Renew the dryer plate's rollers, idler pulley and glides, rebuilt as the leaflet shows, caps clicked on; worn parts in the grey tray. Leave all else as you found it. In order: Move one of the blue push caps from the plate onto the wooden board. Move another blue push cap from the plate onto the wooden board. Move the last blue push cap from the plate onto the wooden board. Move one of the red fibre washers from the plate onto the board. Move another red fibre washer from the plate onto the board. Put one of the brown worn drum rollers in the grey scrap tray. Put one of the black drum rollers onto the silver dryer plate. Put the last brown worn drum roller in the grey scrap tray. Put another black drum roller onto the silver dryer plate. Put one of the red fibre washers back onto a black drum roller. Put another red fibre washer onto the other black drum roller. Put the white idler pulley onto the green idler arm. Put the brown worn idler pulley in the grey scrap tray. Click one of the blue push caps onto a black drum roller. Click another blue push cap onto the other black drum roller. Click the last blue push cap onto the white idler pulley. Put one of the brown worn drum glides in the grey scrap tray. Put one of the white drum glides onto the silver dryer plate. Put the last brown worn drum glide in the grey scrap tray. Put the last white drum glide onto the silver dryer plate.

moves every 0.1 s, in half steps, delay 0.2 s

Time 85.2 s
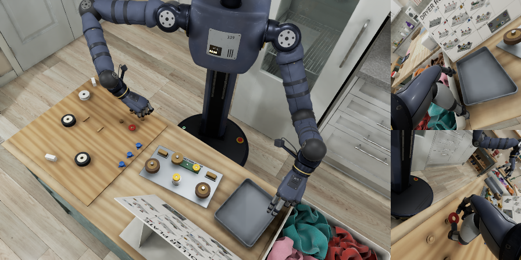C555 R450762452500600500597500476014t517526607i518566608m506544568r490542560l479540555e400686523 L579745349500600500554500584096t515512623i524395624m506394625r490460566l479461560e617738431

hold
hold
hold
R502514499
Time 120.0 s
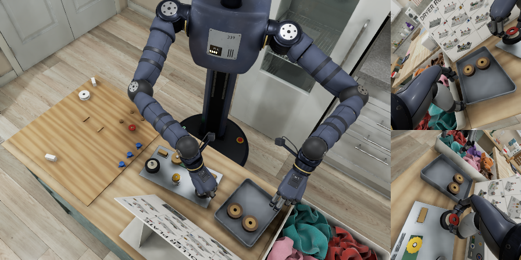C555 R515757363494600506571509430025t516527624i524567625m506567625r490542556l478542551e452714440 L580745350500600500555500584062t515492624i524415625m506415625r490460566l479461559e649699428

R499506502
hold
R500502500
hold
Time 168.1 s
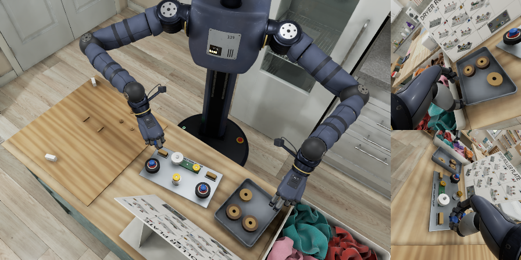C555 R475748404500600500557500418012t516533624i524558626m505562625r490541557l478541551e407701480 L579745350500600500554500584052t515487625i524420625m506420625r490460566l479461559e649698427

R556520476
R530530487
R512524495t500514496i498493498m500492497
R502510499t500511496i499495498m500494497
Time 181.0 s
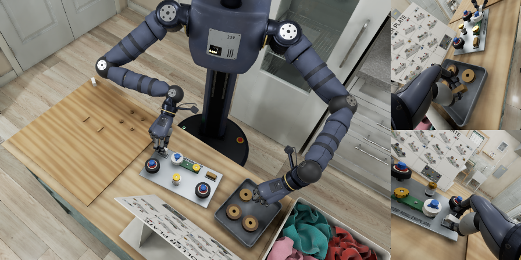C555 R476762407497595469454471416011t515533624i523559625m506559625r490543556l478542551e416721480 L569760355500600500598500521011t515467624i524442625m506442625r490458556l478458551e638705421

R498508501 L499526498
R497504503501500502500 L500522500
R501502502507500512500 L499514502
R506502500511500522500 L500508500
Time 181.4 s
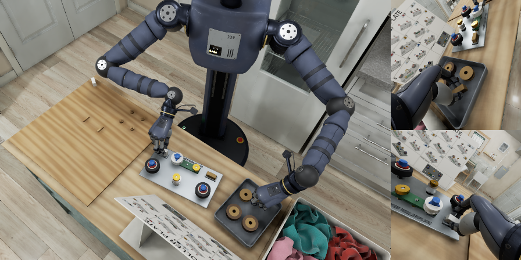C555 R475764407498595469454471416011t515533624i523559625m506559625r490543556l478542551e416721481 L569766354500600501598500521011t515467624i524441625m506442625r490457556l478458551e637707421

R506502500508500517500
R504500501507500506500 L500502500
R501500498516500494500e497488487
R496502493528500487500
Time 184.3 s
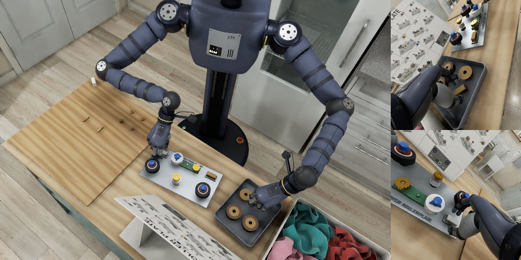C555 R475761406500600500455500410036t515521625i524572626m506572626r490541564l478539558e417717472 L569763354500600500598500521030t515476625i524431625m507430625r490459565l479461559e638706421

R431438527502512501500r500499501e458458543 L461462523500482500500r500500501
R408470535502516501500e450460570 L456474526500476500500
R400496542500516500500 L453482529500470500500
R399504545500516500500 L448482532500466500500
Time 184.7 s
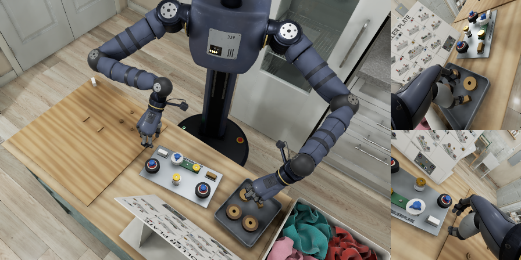C555 R461748411500600500449500414036t515521625i524572626m506572626r490540566l479539559e409708481 L562755359500600500594500533030t515476625i524431625m507430625r490460566l478461560e640702421

R401506552500516500500 L443482535500464500500
R404506557500516500500 L441482536500464500500
R407508562500518500500 L441482534499462502500
R410508565502518501500 L444484533499462502500
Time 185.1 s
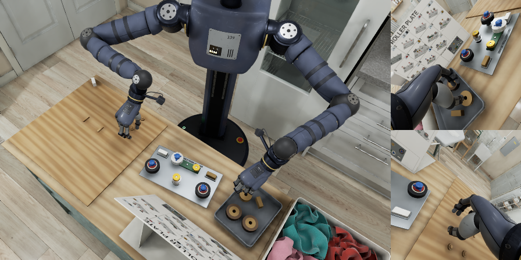C555 R440749422500600499439500421036t515521625i524572626m506572626r490540566l479539559e401698502 L550751366501600500583500556030t515476625i524431625m507430625r490459566l478461560e638702419

R413508570500516500500 L439488535502464501500e459506475
R416508573500516500500 L434490536500466500500
R421508578500518500500 L436496537500466500500
R426508584500518500500 L443508535500466500500
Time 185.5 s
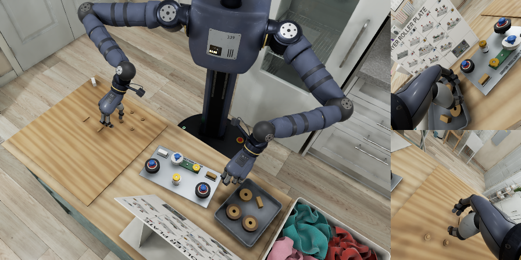C555 R422751437500600500429500429036t515521625i524572626m506572626r490540566l479539559e400683523 L537748373500600500565500576030t515476625i524431625m507430625r490459566l478461560e630704415

R431506589502518501500e527424578 L453528529500472500500
R436506591502516501500e533430571 L461546523500480500500
R442506592500516500500e537430562 L475552516500486500500
R445508597500518500500 L487548509
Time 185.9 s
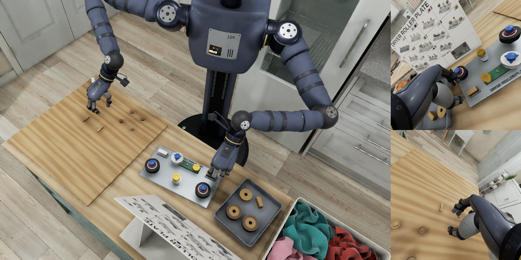C555 R407752455500600500421500439036t515521625i524572626m506572626r490540566l479539559e405666539 L526753380500600500548500588030t515476625i524431625m507430625r490459566l478461560e619710412

R448508600500518500500 L495530503500498500500
R452506601500516500500 L499514502
R458506603500516500500
R462508604502518501500
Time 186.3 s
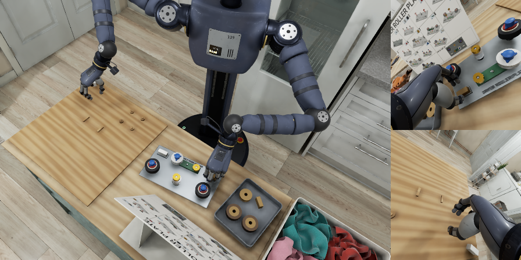C555 R395754477500600500414500449036t515521625i524572626m506572626r490540566l479539559e414653550 L524760381500600500546500589030t515476625i524431625m507430625r490459566l478461560e616714412

R466510603502518501500
R468512597500516500500
R477522572500512500500
R488530544
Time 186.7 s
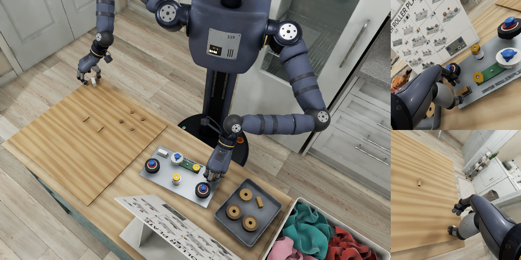C555 R389756496500600500409500459036t515521625i524572626m506572626r490540566l479539559e421648557 L524760381500600500546500589030t515476625i524431625m507430625r490459566l478461560e617714413

R495524517
R497510503 L499500498
R500502500
hold
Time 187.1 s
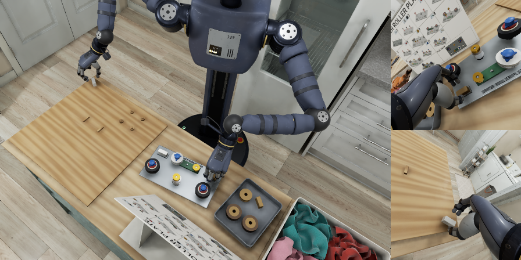C555 R386761504500600500407500463036t515521625i524572626m506572626r490540566l479539559e424650562 L524760381500600500546500589030t515476625i524431625m507430625r490459566l478461560e617714413

hold
hold
R501512498t500505500i500495500m500495500 L501512502t500495500i500505500m500504500
R501524498t500506500m500494500 L501524504t500494500m500505500
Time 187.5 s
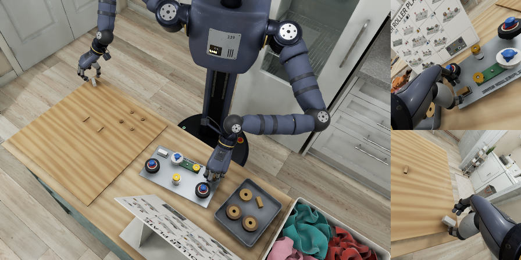C555 R386761504500600500407500463036t515521625i524572626m506572626r490540566l479539559e424650562 L524760381500600500546500589030t515476625i524431625m507430625r490459566l478461560e616714412

R500526500t500506500i500494500 L501526504i500505500m500505500
R499518502t500505500i500494500m500494500 L499518502t500495500i500506500m500505500
R499512502t500505500i500494500m500494500 L500512500t500496500i500505500m500505500
R502508501t500505500i500494500m500494500 L500508500t500495500i500506500m500505500
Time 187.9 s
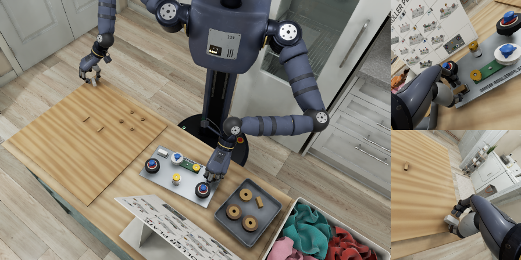C555 R386766504500600500407500463023t515528625i524565626m506566626r490540566l479539559e422654561 L524765381500600500546500589019t515470625i524437626m507436625r490459566l478461560e617716414

Rt500505500i500494500m500494500 Lt500495500m500505500
Rt500505500i500494500m500494500 Lt500499500i499502500m500501500
Rt500503499i500498499m500498499 L502498501t500493497i499504498m499503498r500500499l500499499
R500500500t501511496i499496498m500496497r500501498l500500499 L502496501t501486495i498507497m499506497r500500497l501500497
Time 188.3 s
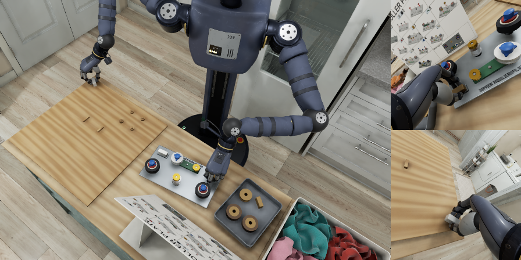C555 R386767504500600500407500463013t515531625i524559626m506559626r490540566l479539559e422655561 L524766381500600500546500589013t515468625i524440626m507440626r490459566l478461560e616717414

R500498500t502517494i499494497m500494496r500500497l500500497 L502488501t501482493i498510496m499508496
R500492500t502519493i498492497m499492496 L500476500r500500497l501499497
R501476498t502517494i498491497r500500497 L502462499t502484495r500500497l501499497
R505462491r500500497l501501498 L508450494500502500500e507470488
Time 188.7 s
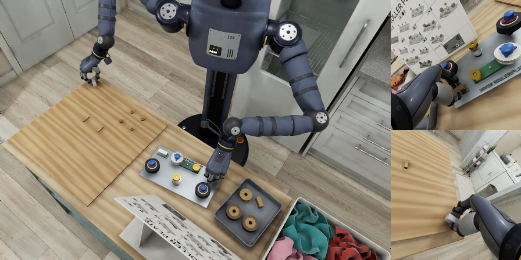C555 R386766504500600500407500463011t515533624i524559625m507559625r490540564l479539557e422654561 L524763381500600500546500589011t515466624i523440625m506440625r490460563l479461557e617716413

R515454467500498500500l501501498 L519438484500506500500r500500497l500500498
R524454440499494502500r500500497l501501498 L530436475500512500500
R532468418499490502500 L542452466500522500500r500500497l500500498
R538482405498488501500t501516495r500501497l500500498 L554476459502532501500
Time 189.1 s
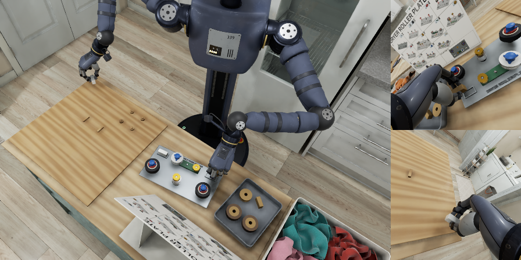C555 R389757498500600500408500461011t515533624i523560626m506559625r490540561l479540555e423649559 L528751378500600500550500587011t515466624i523441625m506440625r490460560l479460554e621709412

R541490399498488501500 L563494451502534501500
R541492399498488501500r500501498l500500498 L566506447500532500500r500499498l500499499
R543494402498490501500 L563510449500534500500
R545494402498490501500 L561512450500536500500
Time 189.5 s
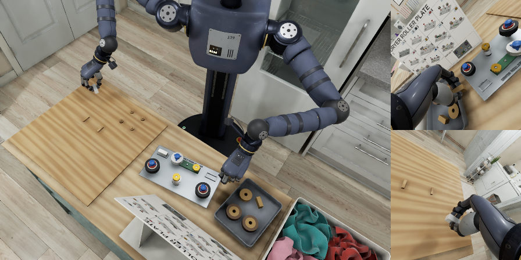C555 R397754477499600499412498453011t515533624i523559625m506559625r490541558l479540552e414655551 L541749369500600500568500573011t515466624i523441625m506440625r490459558l479460552e632703416

R547494403498488501500r500501499l500501499 L561512450500536500500t501484495r499499499l500499499
R550492404499488502500 L563514449500536500500
R552492406497488503500 L568516448499536502500
R554492407497488503500r500501499 L568518448499536502500
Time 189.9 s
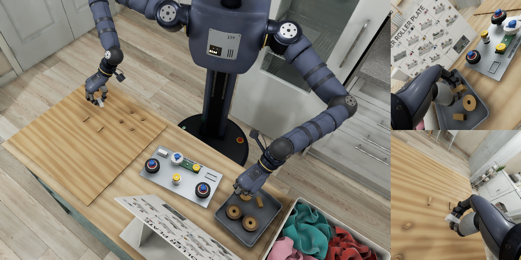C555 R407753456498600498416497446011t515533624i523559625m506559625r490542557l478541551e404668538 L554751358500600501585499553011t515466624i523441625m506440625r490458556l478459551e637701418

R556494407498490501500 L568516446498536499500
R560494408498490501500 L563518449498536499500e474502483
R563494411498488501500 L548522461500528500500
R566492414498488501500 L531524477500518500500
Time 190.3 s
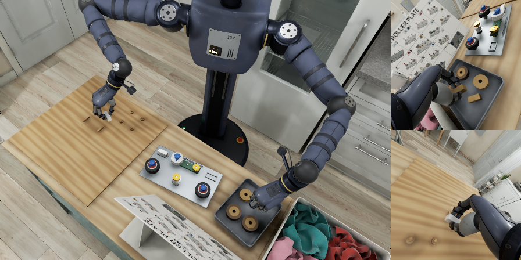C555 R419751436496600496420495440011t515533624i523559625m506559625r490543556l478541551e399685520 L568755346500600500596500529011t515467624i523441625m506440625r490458556l478458551e634702417

R569492419498488501500e510556399 L515518490
R571492422499490502500 L507510498499502498500
R573492422497488503500
R578492424497488503500
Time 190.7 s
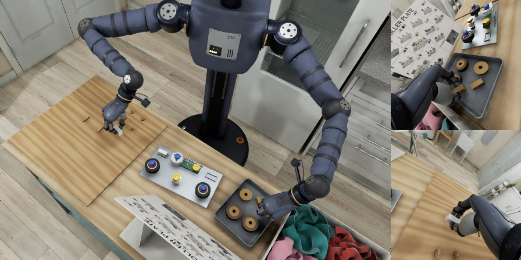C555 R434750418496600495426493433011t515533624i523559625m506559625r490543556l478541551e401698499 L572758343500600500598500521011t515467624i523441625m506440625r490458556l478458551e631704415

R583494431498488501500
R585494436498490501500
R588496441498490501500e551522408
R592496442498490501500e555516411
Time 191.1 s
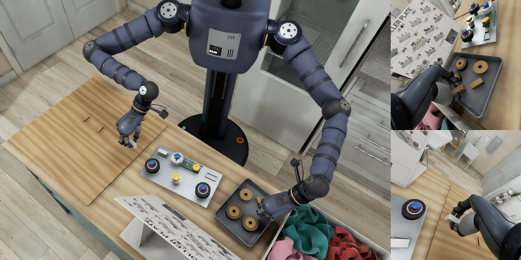C555 R451748402495600493432491427011t515533624i523559625m506559625r490543556l478541551e409707478 L572759343500600500598500521011t515467624i523441625m506440625r490458556l478458551e631704415

R595498447498488501500e561516417
R597500455498488501500e566516424
R599500462498488501500e568514431
R602498467498488501500e571512436
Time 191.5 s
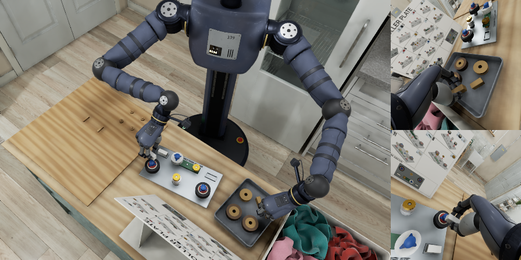C555 R471748391494599491438489422011t515533624i523559625m506559625r490543556l478541551e422710460 L572759343500600500598500521011t515467624i523441625m506440625r490458556l478458551e631704415

R605500472498488501500e576510440
R606500476498490501500e577506444
R606498483498490501500
R606500489498488501500
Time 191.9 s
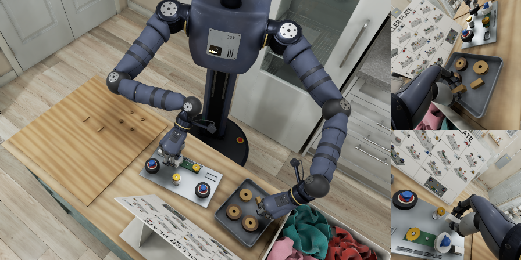C555 R493748384494599489445487417011t515533624i523559625m506559625r490543556l478541551e438712447 L572759343500600500598500521011t515467624i523441625m506440625r490458556l478458551e631704415

R607504495498486501500
R604514499496488501500e576506471
R582532501484492498500
R557548503472496495500
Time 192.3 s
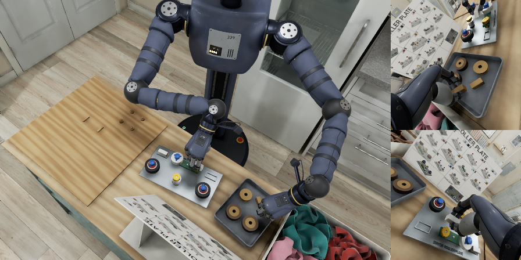C555 R516749382493599487453485413011t515533624i523559625m506559625r490543556l478541551e455714439 L572759343500600500598500521011t515467624i523441625m506440625r490458556l478458551e631704415

R531556506473498493500
R515550506481500495500
R503532503490500497500
R502514501
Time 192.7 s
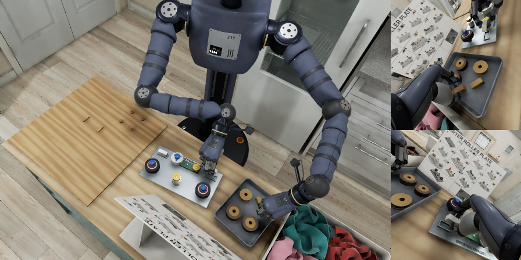C555 R525760382497595470453472416011t515533624i523559625m506559625r490543556l478541551e460721441 L572759343500600500598500521011t515467624i523441625m506440625r490458556l478458551e631704415

hold
hold
hold
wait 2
R498504499498500499500 L500510500
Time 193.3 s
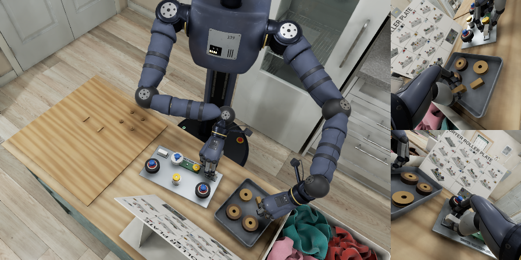C555 R525761382497595469454471416011t515533624i523559625m506559625r490543556l478541551e460722442 L572759343500600500598500521011t515467624i523441625m506440625r490458556l478458551e631704415

R498508499 L499518502
R498512501498500499500 L499524504
R499512502 L501524502
R498508501 L502524501
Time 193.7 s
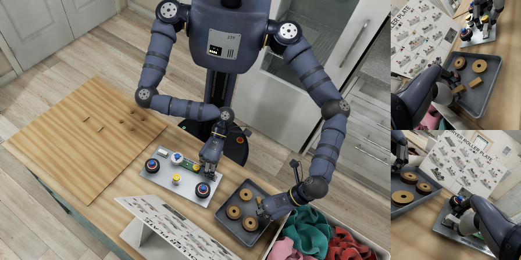C555 R525763382497595468453470417011t515533624i523559625m506559625r490543556l478541551e460723442 L572762343500600500598500521011t515467624i523441625m506440625r490458556l478458551e631705415

R497502503501500502500 L500520500
R501502502507500512500t500516495i499490497e513488489 L498514501
R506504500511500522500 L500508500
R506502500508500517500 L502504501
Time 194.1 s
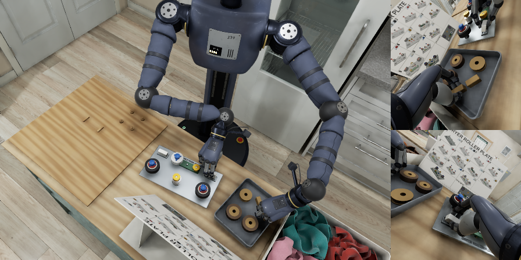C555 R524764383496595468454470416011t515533624i523559625m506559625r490543556l478541551e460723443 L572766343500600500598500521011t515467624i523441625m506440625r490458556l478458551e630707415

R503500503505500505500
R500500500514500493500
R495500495529500485500
R494502490536498483500
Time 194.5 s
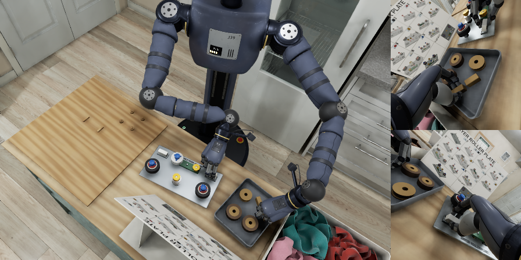C555 R525764383489597476456474414011t514533624i524559626m506559625r490543556l478541551e464721440 L573767343500600500598500521011t515467624i523441625m506440625r490458556l478458551e630707416

R494504490534498482500
R498504493522500489500
R499506498e499494498
R500504500502500499500
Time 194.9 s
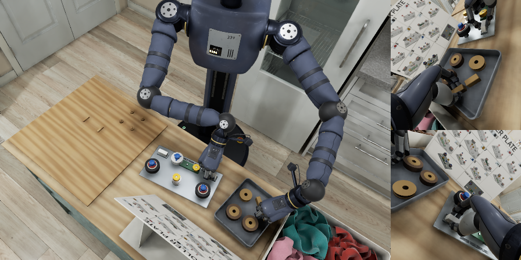C555 R524765381500600498455498411011t514533624i524559626m506559625r490543556l478541551e463721440 L573767343500600500598500521011t515467624i523441625m506440625r490458556l478458551e630707416

R500504500
hold
hold
R500500500
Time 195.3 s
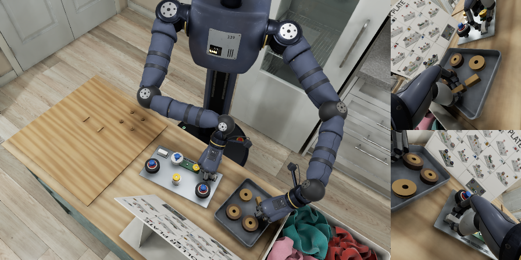C555 R524766381500600499455499411011t514533624i524559626m506559625r490543556l478541551e462720440 L573767343500600500598500521011t515467624i523441625m506440625r490458556l478458551e630707416

hold
Rt501512496i499493497m500494497 Lt501488497i499507498m500506498r500499500
Rt500504499i500498499m500498499 Lt500496499i500502499m500502499
Rt500499500i500501500m500501500 Lt500501500i500499500m500499500r500501500
Rt500498500i500502500m500502500 Lt500502500i500498500m500498500r500501500
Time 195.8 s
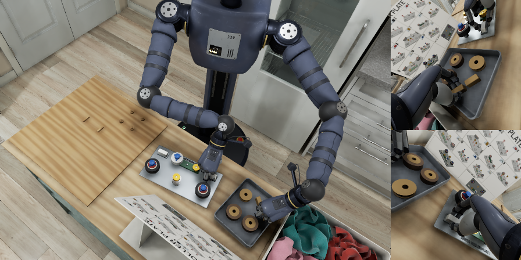C555 R524766381500600499455499411011t514533624i524559625m506559625r490543556l478541551e462720440 L573767343500600500598500521011t515467624i523441625m506440625r490458556l478458551e630707416

Rt500497500i500503500m500503500 Lt500503500i500496500m500497500
Rt500496500i500504500m500504500 Lt500503500i500496500m500496500
Ri500506500m500504500r500500503l500500503 Li500496500r500500501l500500501
Rt501498500i500504500r500499504l500499503 Lr500501504l500500503
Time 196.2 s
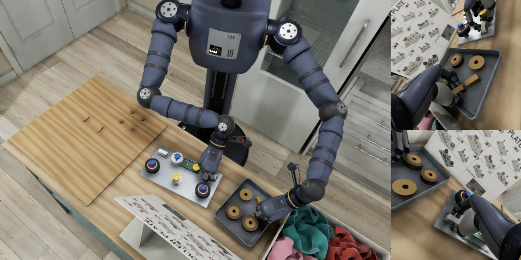C555 R524766381500600499455499411017t514530624i524562625m506562625r490543556l478541551e462720440 L573767343500600500598500521017t514470624i524438625m506438625r490459556l478458551e630707416

Rr500498507l501498506 Lm500499500r500501503l500501503
Rt501500500r500499504l500499504 Lr500501506l501502505
R500496500r500500504l500500503 L500496500t501501500
R500480500r500500502l500500502 L500480500r500500504l500500503
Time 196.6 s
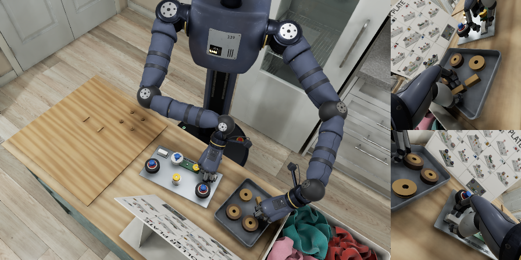C555 R524766381500600499455499411023t515528624i524566626m506565625r490541561l479540556e462720440 L573767343500600500598500521022t514471624i524435625m506435625r490460560l478459554e630707416

R500460500r500500502 L500458500r500500502l500500502
R500440500m501500500r500500502 L500438500r500500502l500500502
R499432502r500500502l500500501 L500430500r500500502l501501502
R500440500r500499501 L499440502
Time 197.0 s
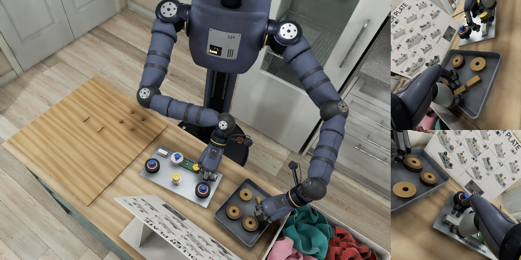C555 R524761381500600499455499411023t515527624i524566626m506565625r490541564l478540558e462717438 L573761343500600500598500521023t515472625i524435625m506435625r490460564l478460558e631704415

R500458500e499476489 L500454500e509476498
R500478500l501499501 L498476499
hold
hold
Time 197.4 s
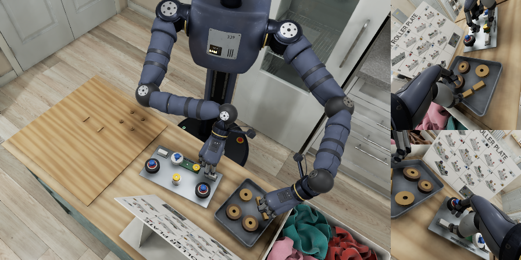C555 R525749381501600499455499411023t515527624i524566626m507565625r490540566l478540559e462713436 L573749343500600500598500521023t515472624i524435625m506435625r490460566l479461560e633700415

R500498500 L500500500
R500494500t500496500i500504500m500505500 L501498502500496500500t500504500i500496500m500496500
R498476501t500488500i500512500m500513500 L505490505500484500500t500512500i500487500m500487500
R490458506500498500500t500480500i500520500m500521500 L509484506500472500500t500520500i500480500m500480500
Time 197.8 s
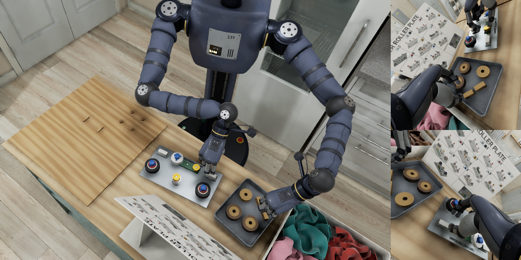C555 R524749381500600499455499411023t515527624i524566626m507565625r490540566l479539560e462713436 L572749343500600500598500521023t515472624i524434625m506435625r490460566l479461560e633700415

R475460516500488500500t500475500i500525500m500525500 L512480509500466500500t500525500i500475500m500475500
R457474528500476500500t500473499i500526499m500526500 L511480511500466500500t500526500i500474500m500474500
R443486536500468500500t500479498i499518499m500521500 L510478511500466500500t500522498m500479499
R433492542500464500500t500487498e402492542 L508478508500464500500t500513498i500490498m500487499
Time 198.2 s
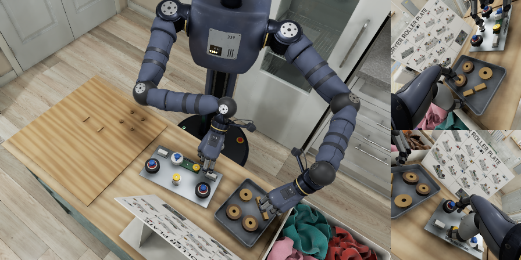C555 R521742383500600499460499408070t515505625i524590626m507590626r490540566l479539560e455710437 L575746345500600500591500541069t515495625i524410626m506411626r490460566l479461560e640698419

R430494544500462500500i500504499 L508478508500464500500i500496499
R430492544502462501500 L510480509500464500500m500498500
R430494544502462501500 L512480509500466500500
R430494544502462501500i500501500 L512480509500466500500
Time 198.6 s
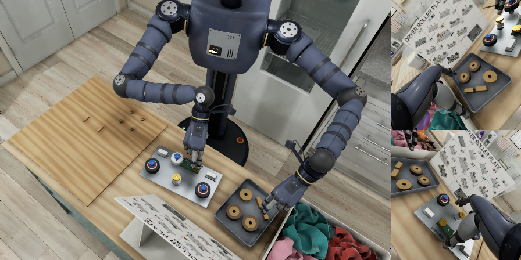C555 R507740392500600499486499401096t515488623i524605625m507606626r490540566l479539560e434709448 L576741347500600500577500563096t515512623i524398625m506394625r490460566l479461560e645695423

R430494544502462501500 L510480509500464500500e517482513
R430494544500464500500 L510480509500466500500
R430494544501464498500 L507488506500480500500
R430492544502462499500
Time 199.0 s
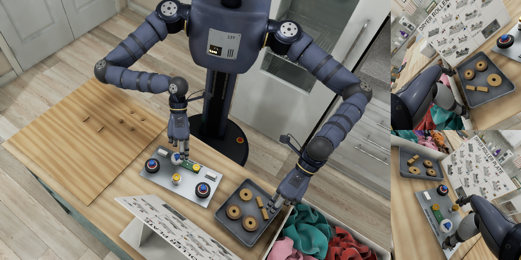C555 R494739400500600499511499401096t515487623i524606624m507607626r490540566l479539560e420706461 L579738348500600500561500579096t515512623i524396625m506393625r490460566l479461560e648692425

R431492542502462501500
R433494540502464501500e456456588 L501500498500500500500
R443496535500470500500
R455496527500476500500
